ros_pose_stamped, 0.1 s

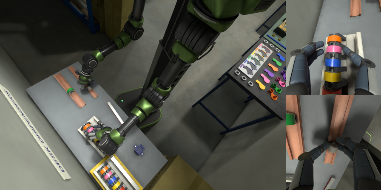R 470 -78 876, 0 0 -100, -80 -61 0, 18, tips 0 -19 145, 12 15 146, -12 17 147. L 526 250 934, 54 -55 -64, -84 -38 -38, 49, tips 0 34 145, 12 -32 147, -12 -32 147. Base. Camera 483 514 1916, -32 -34 -89, -90 39 17
right_pose: {position: {x: 0.4702, y: -0.0779, z: 0.8762}, orientation: {x: 0.896, y: -0.444, z: 0.000, w: 0.002}}
right_gripper: {position: 0.0177}
right_thumb: {thumb_x: 0.0000, thumb_y: -0.0185, thumb_z: 0.1451}
right_index: {index_x: 0.0115, index_y: 0.0153, index_z: 0.1460}
right_middle: {middle_x: -0.0115, middle_y: 0.0171, middle_z: 0.1469}
left_pose: {position: {x: 0.5256, y: 0.2504, z: 0.9336}, orientation: {x: 0.717, y: -0.554, z: 0.418, w: 0.058}}
left_gripper: {position: 0.0486}
left_thumb: {thumb_x: 0.0000, thumb_y: 0.0335, thumb_z: 0.1452}
left_index: {index_x: 0.0115, index_y: -0.0321, index_z: 0.1466}
left_middle: {middle_x: -0.0115, middle_y: -0.0322, middle_z: 0.1468}
base: {forward: 0.0000, left: 0.0000, turn_left: 0.000}

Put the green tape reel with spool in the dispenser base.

right_pose: {position: {x: 0.4700, y: -0.0782, z: 0.8763}, orientation: {x: 0.896, y: -0.444, z: 0.000, w: 0.002}}
right_gripper: {position: 0.0000}
right_thumb: {thumb_x: 0.0000, thumb_y: -0.0118, thumb_z: 0.1428}
right_index: {index_x: 0.0115, index_y: 0.0107, index_z: 0.1443}
right_middle: {middle_x: -0.0115, middle_y: 0.0103, middle_z: 0.1440}
left_pose: {position: {x: 0.5269, y: 0.2151, z: 0.9532}, orientation: {x: 0.706, y: -0.563, z: 0.428, w: 0.040}}
left_gripper: {position: 0.0546}
left_thumb: {thumb_x: 0.0000, thumb_y: 0.0359, thumb_z: 0.1452}
left_index: {index_x: 0.0115, index_y: -0.0344, index_z: 0.1466}
left_middle: {middle_x: -0.0115, middle_y: -0.0346, middle_z: 0.1468}
base: {forward: -0.0001, left: 0.0001, turn_left: 0.000}
